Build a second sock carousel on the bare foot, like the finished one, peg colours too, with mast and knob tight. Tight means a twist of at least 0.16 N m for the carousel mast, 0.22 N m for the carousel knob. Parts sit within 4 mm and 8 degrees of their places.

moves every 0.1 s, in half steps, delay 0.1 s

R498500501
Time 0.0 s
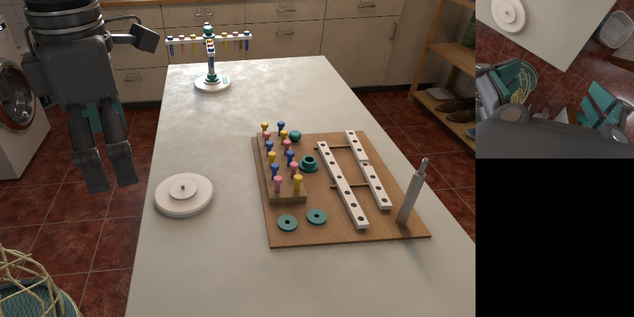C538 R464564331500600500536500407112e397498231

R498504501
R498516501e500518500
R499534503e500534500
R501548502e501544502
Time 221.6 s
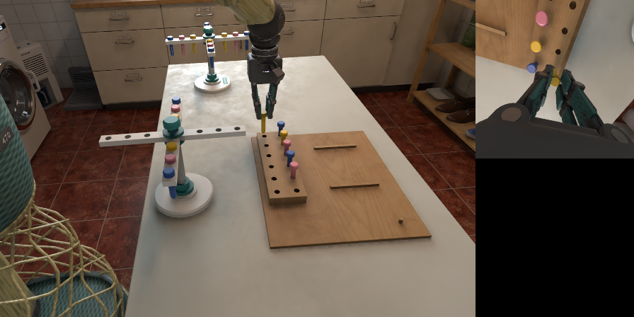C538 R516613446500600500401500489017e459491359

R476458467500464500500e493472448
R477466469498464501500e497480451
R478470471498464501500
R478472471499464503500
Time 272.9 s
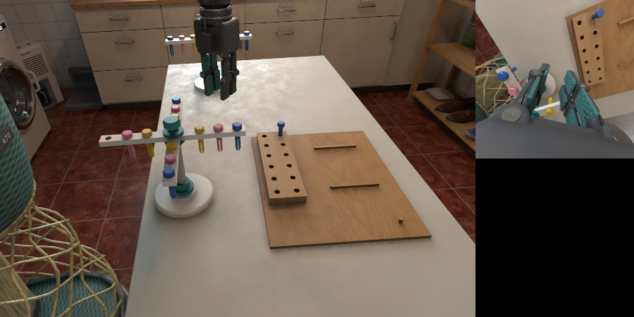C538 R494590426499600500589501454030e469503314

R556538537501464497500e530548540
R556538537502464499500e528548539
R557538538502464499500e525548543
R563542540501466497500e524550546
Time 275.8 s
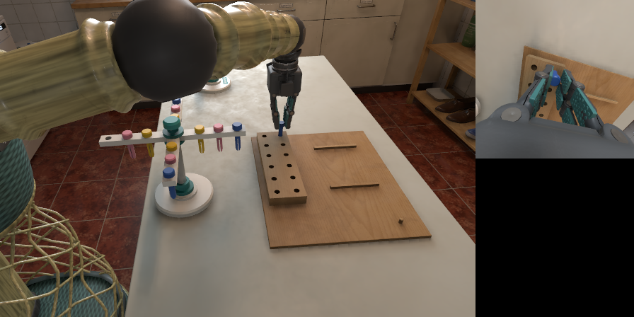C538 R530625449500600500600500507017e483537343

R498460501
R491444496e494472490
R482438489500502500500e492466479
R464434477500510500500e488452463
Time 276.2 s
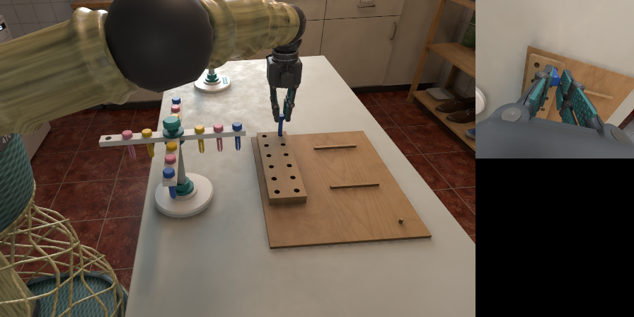C538 R528616449500600500600500507017e482530340

R444432468500520500500e483440452
R435436464500528500500e481440448
R437444463498534501500e479444452
R439452464499536503500
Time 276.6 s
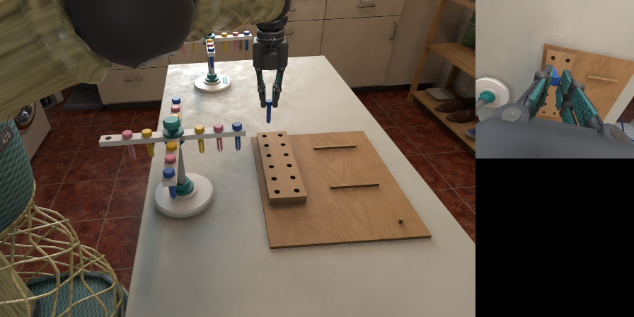C538 R517602442501600500599499490017e477517329

R440452465499538503500
R440450465499538503500e473446458
R438450465499538503500e473450458
R439452464499536503500e469448458
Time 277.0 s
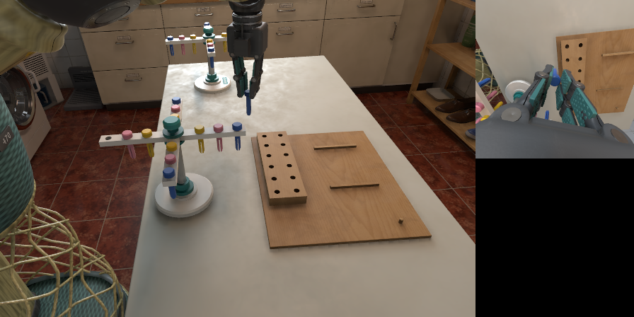C538 R504591434501600500593500463017e471505320

R439452464500536500500e465448460
R440450465500538500500e463450461
R439450466499538503500e460448463
R438454465499536503500e458450464
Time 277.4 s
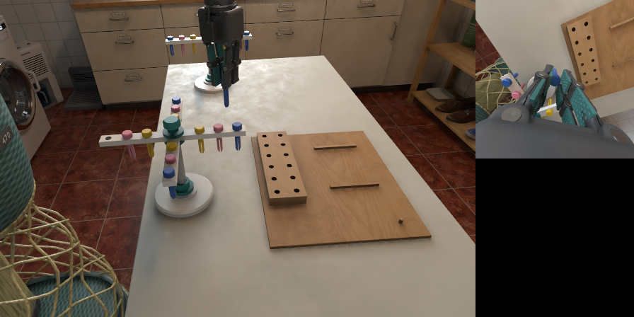C538 R490581426501600500579499438017e463493311

R438456465499536503500e456452463
R437458463500536500500e455454462
R434460462500538500500e452454461
R433468460499538503500e451456464
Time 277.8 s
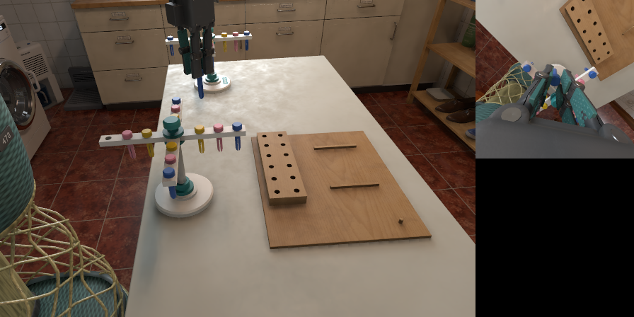C538 R476571418501600500559500419017e452483302

R433474460499538503500e451460464
R430484460499536503500e450464462
R426494457499534503500e448466463
R424504456500532500500e453470463
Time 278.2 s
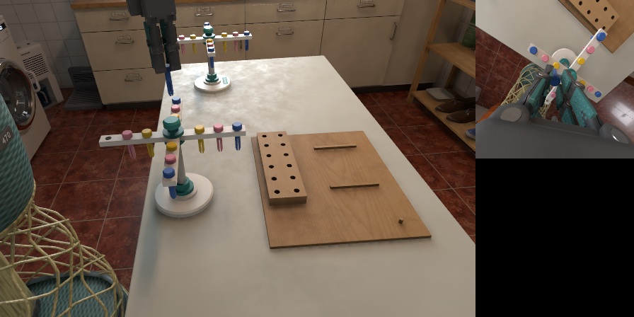C538 R463567410500600500537500407017e444476296

R422512457500528500500e456474463
R426522457498522501500e463482468
R429530458499518503500
R440532465501512502500
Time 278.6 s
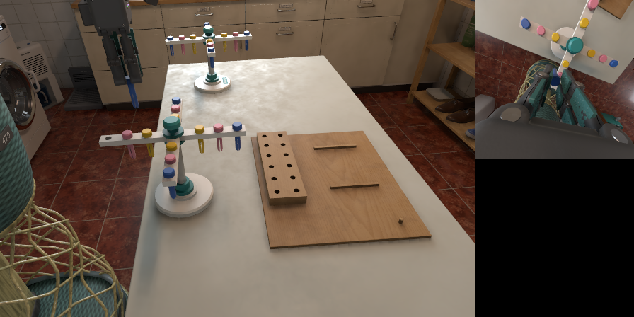C538 R444570399501600500515500401017e432469287

R451534471
R462532478498502501500
R476528486e502502496
R487520494
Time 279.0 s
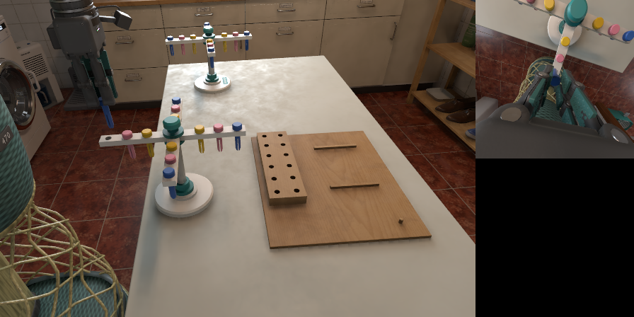C538 R435576394500600500511500401017e429468285

R495512499
R497506499
hold
R500502500
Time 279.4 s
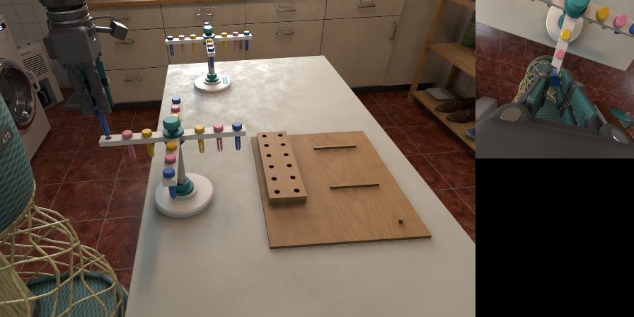C538 R433580393500600500511500401017e430469285

hold
hold
hold
R500504500
R500510500
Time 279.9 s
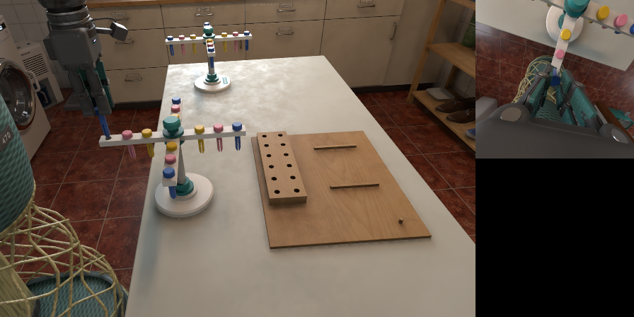C538 R433580392500600500511500401017e430469285

R500518500
R498522501
R498526501
R500534500e518508511
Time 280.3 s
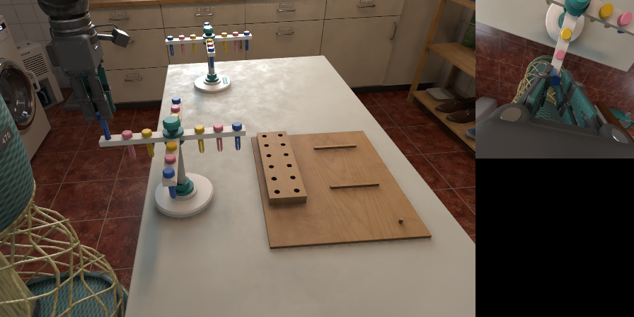C538 R433583392500600500511500401017e431469287

R500536500
R500536500
R500536500
R500538500
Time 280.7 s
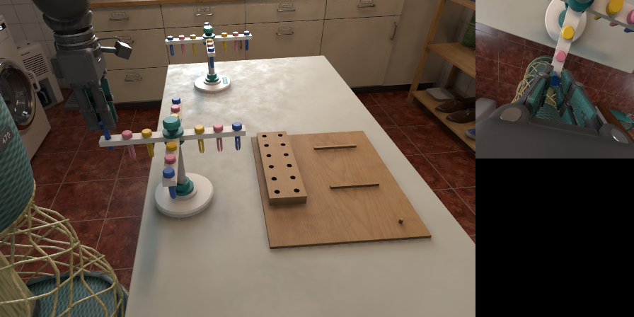C538 R433590392500600500511500401017e434470290

R500536500e519508517
R500528500
R500514500
R500502500500500500513
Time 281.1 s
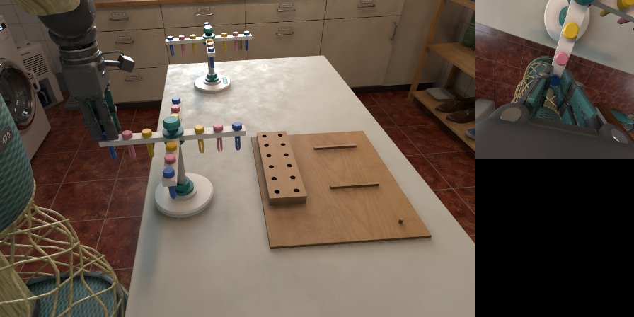C538 R433595392500600500511500401017e437471292

hold
hold
hold
R499498503
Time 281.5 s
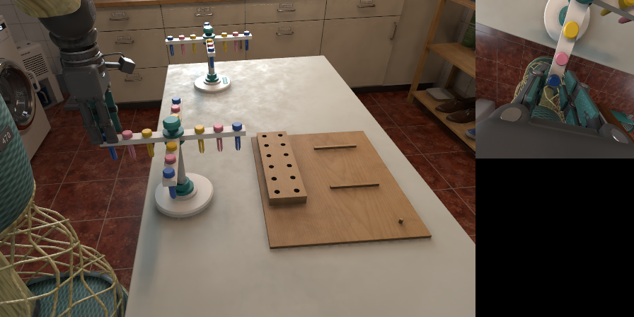C538 R433595392500600500511500401030e437471292

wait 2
R500500500
hold
R500496500
R500480500
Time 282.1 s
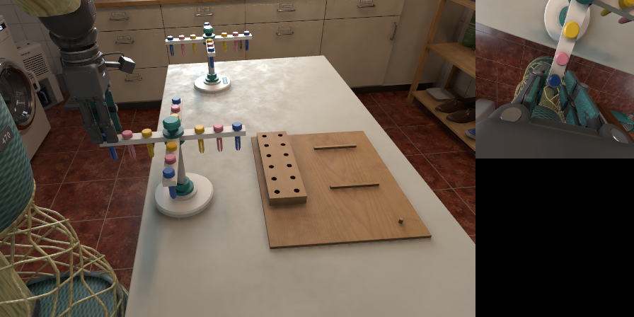C538 R433595392500600500511500401030e436471292

R500462500500500500530
R503438501e475496466
R505418501e470496457
R510406501e467494459
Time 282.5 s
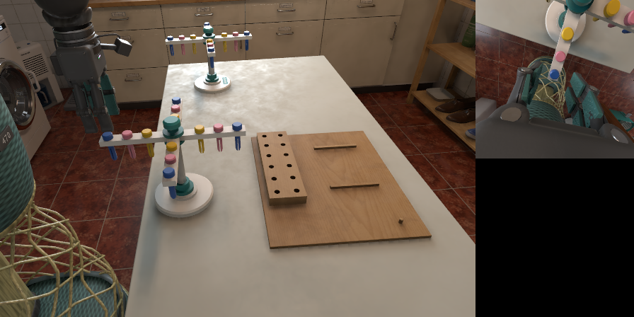C538 R434585392500600500511500401060e433470288

R513402502e467492464
R514404504e471492470
R514410504e475492477
R514422504e479494484
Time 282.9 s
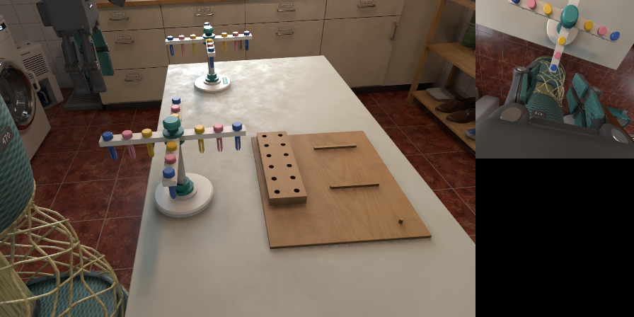C538 R437561393500600500511500401060e424468279

R513434502e482494489
R510452501e487494494
R506466503e494496497
R504480502
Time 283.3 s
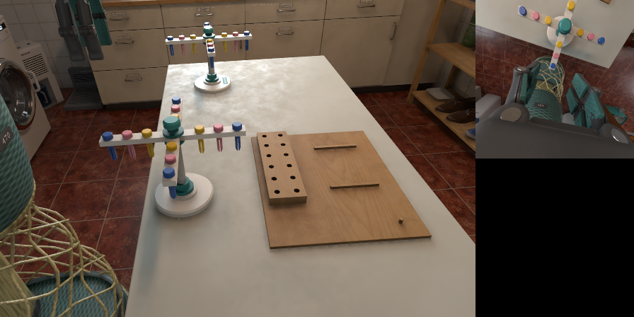C538 R439550393500600500511500401060e421467277

R504488502
hold
R500500500
hold
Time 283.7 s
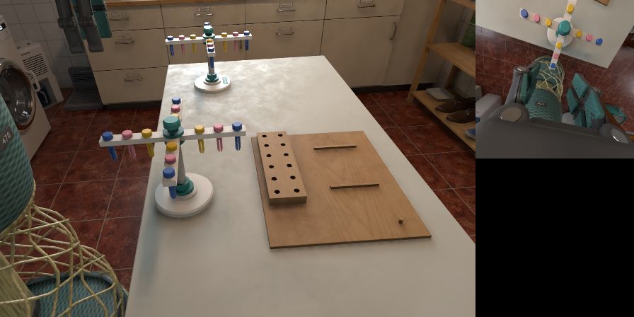C538 R439548393500600500511500401060e421466277

hold
hold
hold
hold
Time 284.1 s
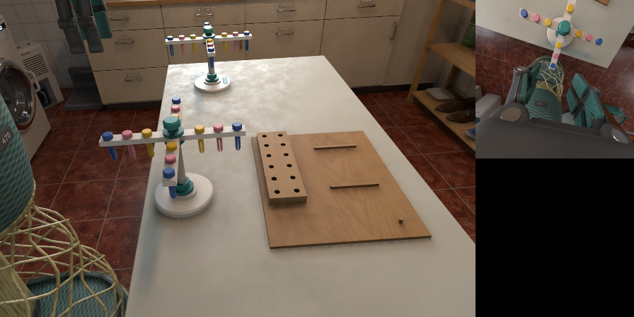C538 R439548393500600500511500401060e421467277

hold
hold
hold
hold
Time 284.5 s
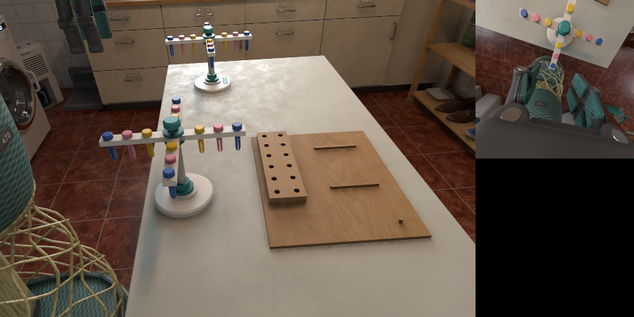C538 R439548393500600500511500401060e421467277

done
